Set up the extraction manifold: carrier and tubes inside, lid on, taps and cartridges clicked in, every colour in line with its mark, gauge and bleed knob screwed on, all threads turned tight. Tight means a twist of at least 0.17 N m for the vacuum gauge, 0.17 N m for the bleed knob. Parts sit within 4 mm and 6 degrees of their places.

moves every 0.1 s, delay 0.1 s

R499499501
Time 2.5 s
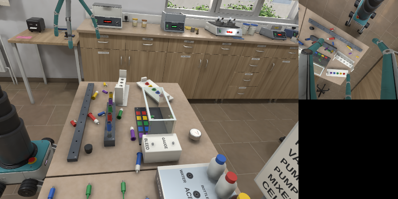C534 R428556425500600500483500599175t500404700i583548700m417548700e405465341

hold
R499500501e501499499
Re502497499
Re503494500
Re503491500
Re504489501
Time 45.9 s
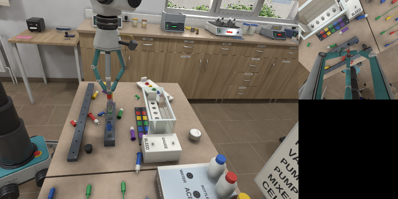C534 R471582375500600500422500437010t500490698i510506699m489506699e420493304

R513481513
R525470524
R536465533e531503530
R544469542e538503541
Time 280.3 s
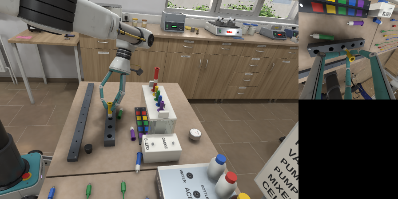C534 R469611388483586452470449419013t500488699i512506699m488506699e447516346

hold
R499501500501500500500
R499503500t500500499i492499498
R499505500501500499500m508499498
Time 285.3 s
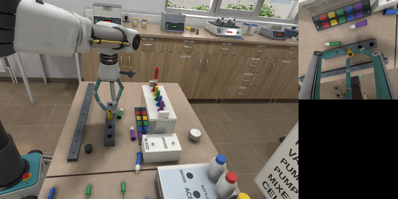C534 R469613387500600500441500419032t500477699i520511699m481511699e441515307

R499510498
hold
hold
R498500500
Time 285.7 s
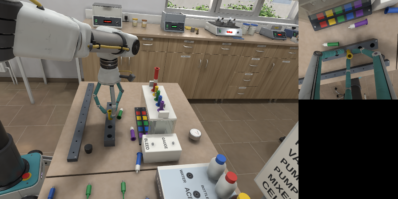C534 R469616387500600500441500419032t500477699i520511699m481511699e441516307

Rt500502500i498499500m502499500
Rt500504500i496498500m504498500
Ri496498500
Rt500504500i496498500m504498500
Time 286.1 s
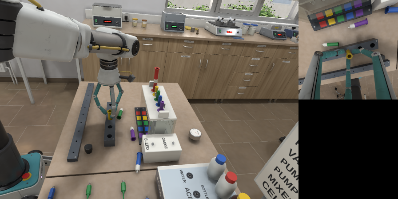C534 R469617387500600500441500419025t500481699i516509699m484509699e441516307

Rt500504500i496498500m504498500
Rt500504500i496498500m504498500
Rt500504500i496498500m504498500
Rt500504500i496498500m504498500
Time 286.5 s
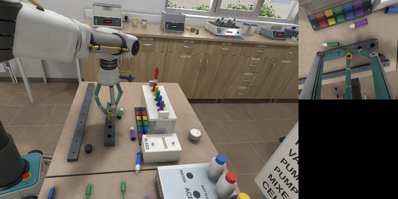C534 R469617387500600500441500419015t500486699i512507699m488507699e441516307

Rt500504500i496498500m504498500
Rt500501500i499499500m501499500
Rt500504498i493496497m506496497
Rt500508497i488493495m511493495
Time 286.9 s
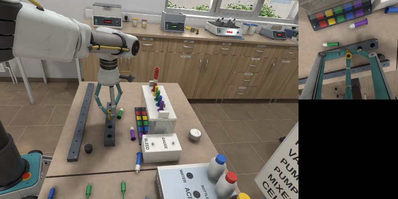C534 R469616387500600500441500419013t500487699i511506700m489506700e441516307

Rt500510496i486492494m514492494
hold
hold
hold
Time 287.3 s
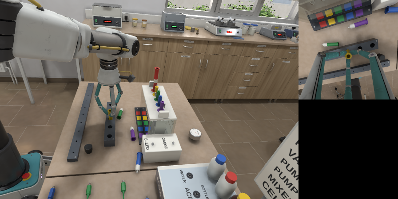C534 R469617387500600500441500419011t500488698i510506699m490506699e441516307

hold
R499496501
R499491501
R499481501
R499472500
R499470500
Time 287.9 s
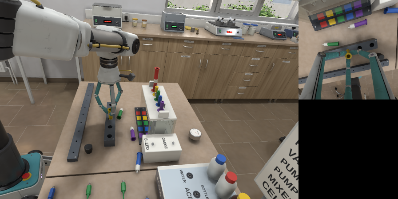C534 R469613387500600500441500419011t500488698i510506699m490506699e441514306

R499475500e501487495
R498484500
R498491501
hold
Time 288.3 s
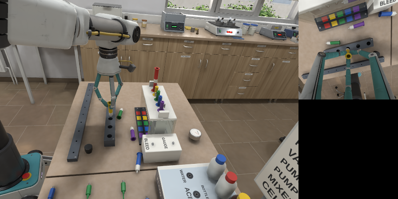C534 R469606387500600500441500419011t500488698i510506699m490506699e441511305

hold
hold
R503487502
R507473503
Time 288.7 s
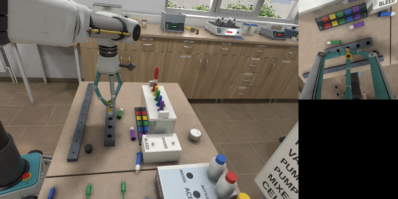C534 R469605387500600500441500419011t500488698i510506699m490506699e441511305

R512454506499500500500
R516440507
R521432509498500500500
R526431511498500500500
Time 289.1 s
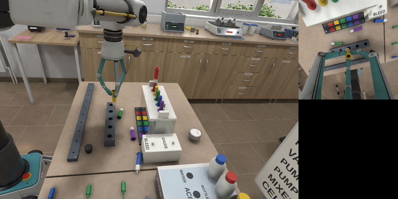C534 R475588388500600499441499419011t500488698i510506699m490506699e443504307

R535438514497500500500i486493494m514493494
R545447518
R555464521498500500500
R563480524498500500500
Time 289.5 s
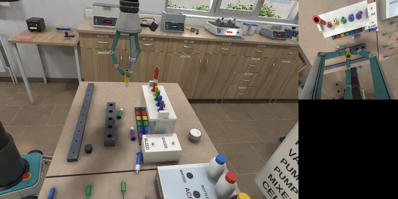C534 R489570393499600497441497419010t500488698i510506699m490506699e447497317

R566492525498500500500
R564499524498500499500
R548506518498500499500
R530511511
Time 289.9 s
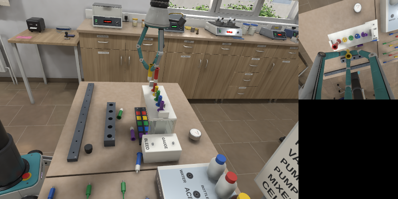C534 R510569401498600495441494419010t500488698i510506699m490506699e450495340

R514512505
R505510501
R501506500
R499503500
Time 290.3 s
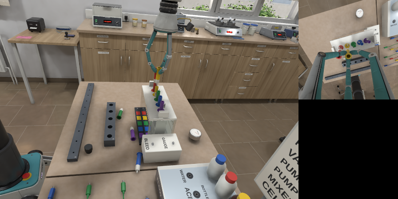C534 R514572402498600494441494419010t500488698i510506699m490506699e449497345

R498501500500500499500
R498500500500500499500
hold
hold
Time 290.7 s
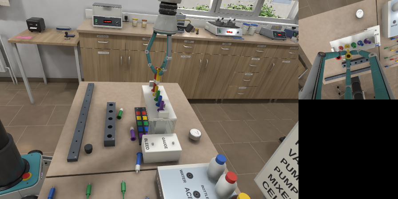C534 R514573402499600494441495419010t500488698i510506699m490506699e450497344

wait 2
R498500500
R498502500
R498504500
R499505501
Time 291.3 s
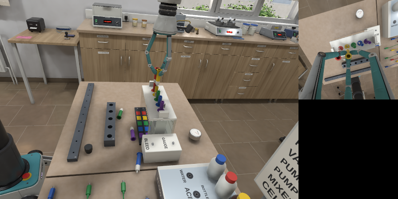C534 R514574401499600494441495419010t500488698i510506699m490506699e449498344

R499504501
R498503501
R498499500
hold
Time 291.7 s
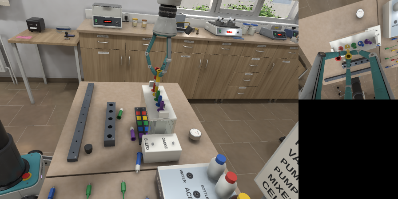C534 R514575402500600494441495419010t500489698i510506699m490506699e449498344

R499498500t500508498i487492495m514494495
hold
hold
hold
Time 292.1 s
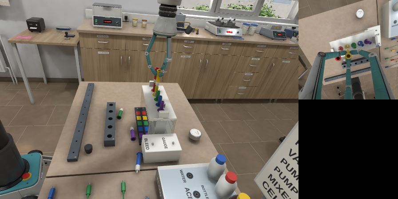C534 R514574402500600494441495419011t500488699i510506699m491507699e449498344

Rt500509497i485492494m514492494
R498499500t500515494i477487489m522488490
Rt500519492i473485486m526485487
R498501500
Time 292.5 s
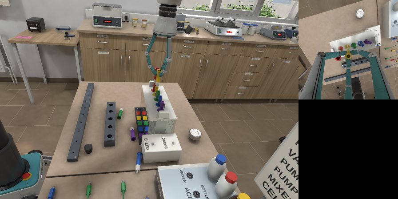C534 R514574402500600494441495419010t500489698i510505699m491507699e449498344

R498503500t500518493
R498506501i473485487m526484487
R498508501
R498509501
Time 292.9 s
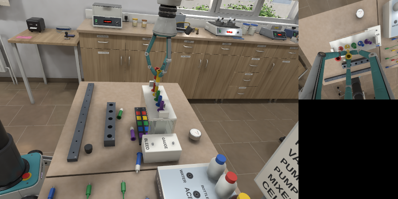C534 R514575402500600494441495419009t500489698i510506699m491507698e449498344

R498511500
R499512500
R499512499
hold
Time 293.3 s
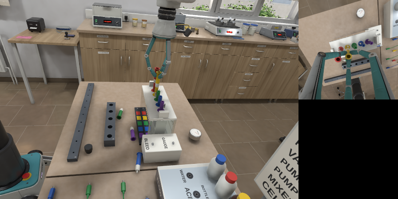C534 R514577402500600494441495419009t500490698i510506699m491506698e449499345

hold
R498503499t500512496i480490492m518489492
R498500499t500504499i494497498m505497498
R498499499t500499500i501500500m499500500
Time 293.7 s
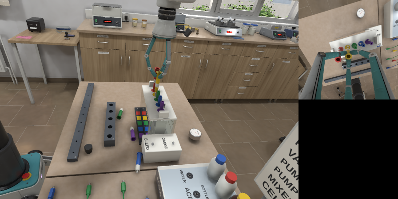C534 R514576402500600494441495419010t500489698i510506699m490507698e449499345

Rt500499500i501500500m499501500
Rt500498500i501501500m499501500
Rt500498500i502501500m499501500
Rt500493500i506504500m494503500
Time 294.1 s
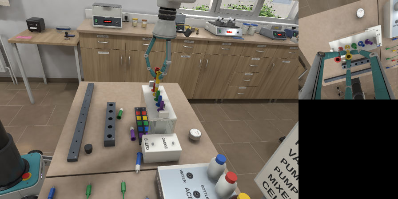C534 R514577402500600494441495419015t500486698i512507699m488508699e449499344

Rt500490501i508505500m492504500
Ri507504500m492503501
hold
hold
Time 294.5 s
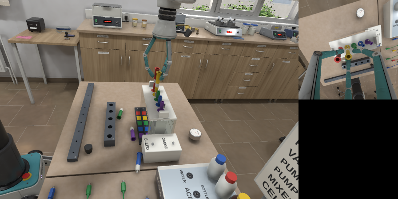C534 R514577402500600494441495419034t500477699i521512699m480512699e449499344

R498497501t500499500
R498489501
R497478501t500496500i503501500m497502500
R494462502501501500500t500494500i505503500m494503500
R487450502503502500500m495503500
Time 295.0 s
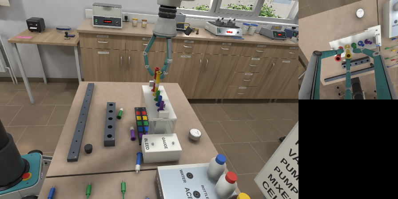C534 R514573402500600494441495419039t500474699i522513699m478513700e450496343

R469450504508504502500
R451459507513507505500
R436477508518510507500
R431496509520512509500
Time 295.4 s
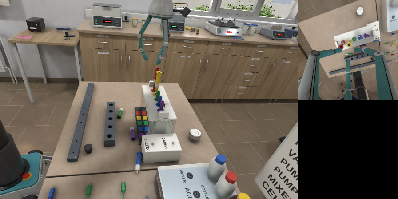C534 R504558404497600504437502423047t500470699i526515699m474515700e449493329

R437523508520512510500
R449546507519511511500
R463564505516509510500
R474573503514508509500
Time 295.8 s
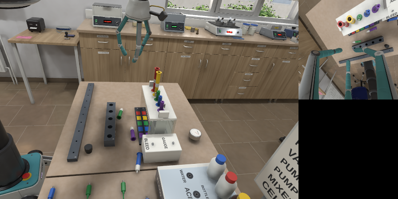C534 R484566408490596527427511433047t500470699i526515699m474515700e445506312

R480576502513507508500
R483578501512506507500
R485578500511506507500
R486576501511506506500
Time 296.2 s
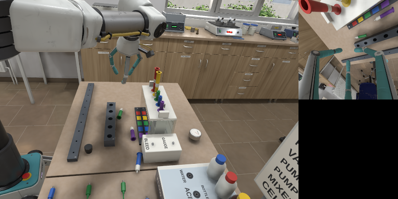C534 R477591410484590541421513441047t500470699i526515699m474515700e439521306

R488565501509505505500
R490551501506504503500
R494534500
R496520501502501501500
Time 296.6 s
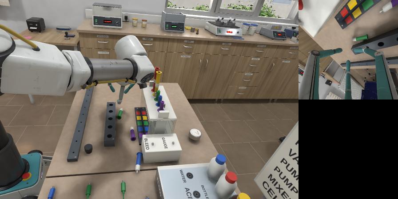C534 R474612411481584550417514446047t500470699i526515699m474515700e434532305

R498510500
hold
R499501500
hold
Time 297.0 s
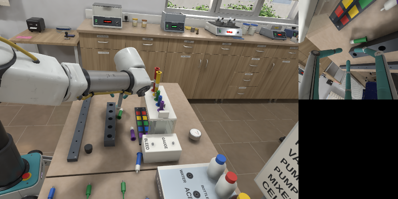C534 R473616411481584551416514447047t500470699i526515699m474515700e434534305

hold
hold
R498506501501500499500t500498500i502501500m498501500
R498514502501499498500
R498520502
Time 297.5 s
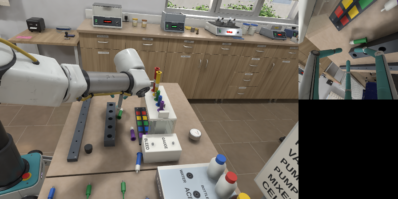C534 R473618411481583552417515447050t500468699i527516699m473516700e433535305

R498521502501499499500
R498516501
R499510500
R499504500
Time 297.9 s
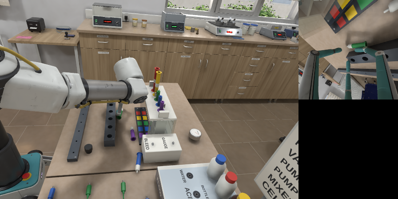C534 R473624411482583553417516446051t500468699i528516699m472516700e432538307

hold
R500500501
R501499500
R503499500
